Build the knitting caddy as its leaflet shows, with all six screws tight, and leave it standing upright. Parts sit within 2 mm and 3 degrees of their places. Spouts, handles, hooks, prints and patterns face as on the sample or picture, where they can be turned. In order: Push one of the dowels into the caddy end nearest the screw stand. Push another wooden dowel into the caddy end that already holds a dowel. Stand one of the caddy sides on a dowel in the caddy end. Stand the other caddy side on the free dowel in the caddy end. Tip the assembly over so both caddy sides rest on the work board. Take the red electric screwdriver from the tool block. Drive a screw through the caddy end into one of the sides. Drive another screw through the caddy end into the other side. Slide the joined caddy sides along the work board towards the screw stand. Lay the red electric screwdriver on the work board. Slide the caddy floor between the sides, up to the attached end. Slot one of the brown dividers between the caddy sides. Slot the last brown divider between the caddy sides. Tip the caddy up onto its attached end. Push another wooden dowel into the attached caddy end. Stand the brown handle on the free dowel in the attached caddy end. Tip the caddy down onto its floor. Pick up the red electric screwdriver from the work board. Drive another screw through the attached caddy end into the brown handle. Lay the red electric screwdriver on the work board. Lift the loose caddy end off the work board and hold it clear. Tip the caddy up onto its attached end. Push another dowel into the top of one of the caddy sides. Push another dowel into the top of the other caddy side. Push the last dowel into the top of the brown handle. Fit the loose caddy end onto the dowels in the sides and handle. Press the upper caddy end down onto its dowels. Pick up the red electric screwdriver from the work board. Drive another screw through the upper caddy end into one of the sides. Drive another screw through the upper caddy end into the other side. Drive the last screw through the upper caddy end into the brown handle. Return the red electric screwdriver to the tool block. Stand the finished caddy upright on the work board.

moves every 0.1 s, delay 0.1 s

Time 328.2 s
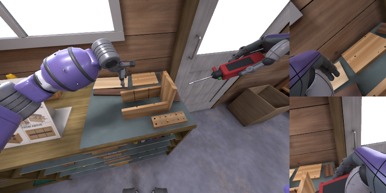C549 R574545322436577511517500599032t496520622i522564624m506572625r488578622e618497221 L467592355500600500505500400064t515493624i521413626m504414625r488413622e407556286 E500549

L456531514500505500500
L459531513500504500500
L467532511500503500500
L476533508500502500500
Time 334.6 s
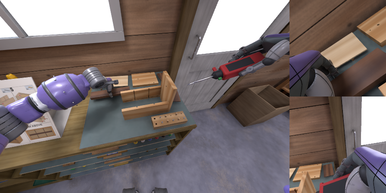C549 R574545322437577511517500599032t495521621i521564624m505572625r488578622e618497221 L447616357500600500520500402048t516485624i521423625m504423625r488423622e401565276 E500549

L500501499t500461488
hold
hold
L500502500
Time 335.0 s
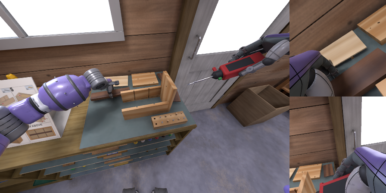C549 R574545322437577511517500599032t495521621i521564624m505572625r488578622e618497221 L447617357500600500521500402048t515485624i521423625m504423625r488423622e401565276 E500549

L500505500500501500500
L500508500500502500500
L500509501500502500500
L500508501
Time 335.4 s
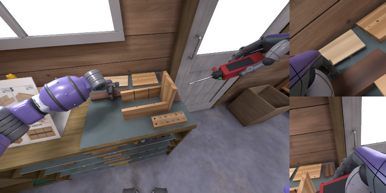C549 R574545322437577511517500599032t495521621i521564624m505572625r488578622e618497221 L447620357500600500519500402048t515485624i521423625m504423625r488423622e402566275 E500549

L500506500500501500500
Rt513533492i499487496m500485495r500494499 L500503500
hold
hold
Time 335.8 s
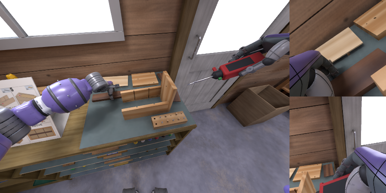C549 R574545322437577511517500599033t495520622i521565624m505572625r488578622e618497221 L447622357500600500518500402048t515485624i521423625m504423625r488423622e402567275 E500549

L500500500t500470493i500517497m500510498r500505499
Lt500490499i500506500m500503500r500502500
Lt500501500i500499500m500499500r500499500
Lt500501500i500499500m500499500
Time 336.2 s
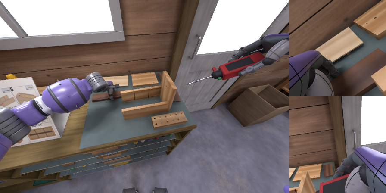C549 R574545322437577511517500599033t496520622i521565624m505572625r488578622e618497221 L447622357500600500518500402050t515487624i521422626m504422626r487423622e402567275 E500549

Rt510534491i499486495 Lt500501500i500498500m500498500r500498500
Lt500501500i500498500m500498500r500497500
Lt500505500i500494500m500495500r500494500
Lt500508500i500491500m500491500r500491500
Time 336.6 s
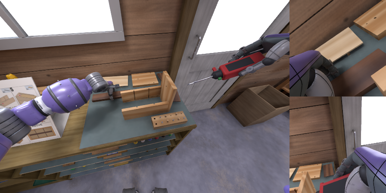C549 R574545322437577511517500599033t495521621i521565624m505572625r488578622e618497221 L447622357500600500518500402056t515490624i521419626m504419626r487419622e402567275 E500549

Lt500505500i500494500m500494500r500493500
hold
Lt500499500
hold
Lt500499500
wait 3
Rt511528494i500489496m500486495r500495499
Rt511525496i500491498m500487496r500496499e505511499
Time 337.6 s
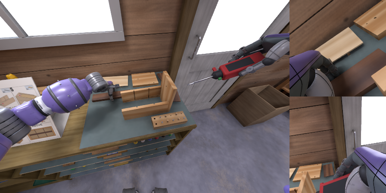C549 R574545322437577511517500599033t495521621i521565624m505572625r488578622e618497221 L447622357500600500518500402066t515494624i521413626m504413626r487412622e402567275 E500549

Rt512523497i500492498m500488496e509521499
Rt511521497i500494498m500490496r500497499e511525499
Rt510521497m500490497e510524500
Rt508520497m500491497r500499500e509525501
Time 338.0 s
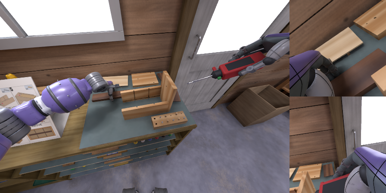C549 R574545322437577511517500599035t499519623i522566625m505572624r487577622e622506221 L447622357500600500518500402066t515494624i521413626m504413625r487412622e402567275 E500549

Ri499493498e508526502
R497499500t506519497m499492498e507524503 L500498499
R490497501500500501500i499493498r501499500e505518507 L500491499
R480495502500500502500e504515511 L500481499500501500500
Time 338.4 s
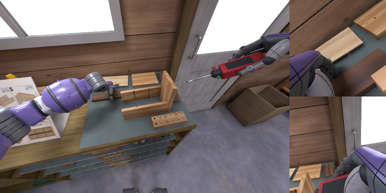C549 R573545322436576511517500599035t501519623i522567625m505572625r487577622e625516222 L447621357500600500518500402066t515494624i521413626m504413625r487412622e402566275 E500549

R466493504500500504500e505522521 L499469495500504500500
R457492505500500505500e505546537 L497460490500507500500
R456491505500501506500t506518497e499566551 L496459486500509500500
R457491506500502506500e490567558 L496461482500511500500
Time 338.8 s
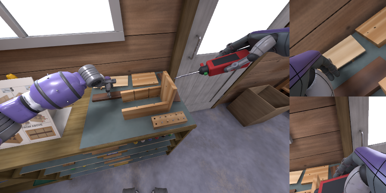C549 R558542324432573511517502599035t501519623i522567625m505572625r488577622e627535237 L446607354500600500511500401066t515494624i521413626m504413625r487412622e396559273 E500549

R455489506500501506500 L496459480500513500500
R448488506500500506500 L495455477499515500500
R445489506500500507500 L495453475499516500500e480472483
R445490506500501507500 L495453474499516499500
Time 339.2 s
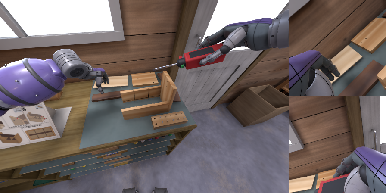C549 R537537326426566512518503598035t501519623i522567625m505572625r488577622e616550262 L444589345499600500491500400066t515494624i521413626m504413625r487412622e388549267 E500549

R448493506499501506500 L495452475500516499500
R448499505499500506500 L494451474500516500500
R453512504500500506500 L494452475499516500500
R457525503500501506500 L495452475499516500500
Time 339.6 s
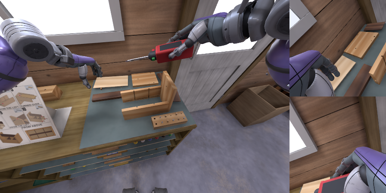C549 R515536329421560512519506598035t501519623i522567625m505572625r488577622e602555279 L442569334499600501468500405066t515494624i521413626m504413625r487412622e382540259 E500549

R462535502500501505500 L496454476500516500500
R463540500500501505500 L496456476500515499500
R464543497500501505500 L496464481499512499500
R465543494500500504500 L496475488499508500500
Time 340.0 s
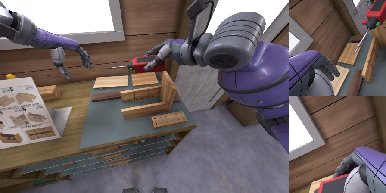C549 R497551329416553513520507598035t501519623i522567625m505572625r488577622e591569281 L440550324500600501448501415066t515494624i521413626m504413625r487412622e380535256 E500549

R468542490500500504500e480532491 L498488494499504500500
R469543485500501504500e480533487 L500495498
R470542479500501504500e479534482
R472540476500501503500e480533478 L500500500500500500500
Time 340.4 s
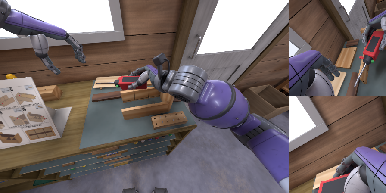C549 R483569324414548513520509598035t501519623i522567625m505572625r488577622e583583276 L440545321500600500443500418066t515494624i521413626m504413625r487412622e380534256 E500549

R473540471500500504500e482533472
R475539467500500504500e484532468
R477536465500501504500e485529465
R478535465500501504500m500492498e486526463 L500499500
